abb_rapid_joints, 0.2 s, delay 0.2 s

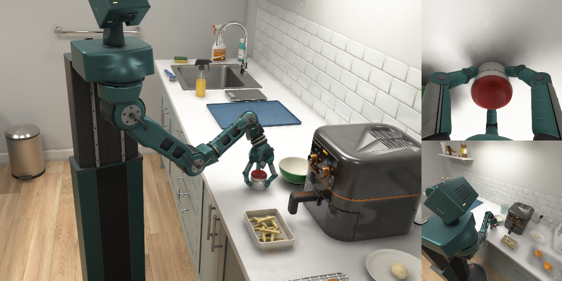R joints -96 40 79 -38 -100 -124, 91 520 24, 0 0 -100, -89 -45 0, 55, tips 0 -36 152, 31 18 152, -31 18 152. Torso joints 675. Base. Camera 1199 -378 878, -77 47 -44, 50 87 5
MoveAbsJ [-96.1,39.6,79.3,-37.5,-99.9,-123.7], vmax, fine, tool0;
g_MoveTo 55.2;
Set_thumb [0.0,-35.6,151.7];
Set_index [30.9,17.8,151.7];
Set_middle [-31.5,18.2,152.0];
Set_torso [674.7];
Set_base [0.0,0.0,0.0];

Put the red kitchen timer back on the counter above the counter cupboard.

MoveAbsJ [-96.0,39.7,79.2,-37.5,-99.8,-123.7], vmax, fine, tool0;
g_MoveTo 56.7;
Set_thumb [0.0,-36.7,151.7];
Set_index [31.9,17.9,151.7];
Set_middle [-32.5,18.2,152.0];
Set_base [-0.1,0.0,0.0];
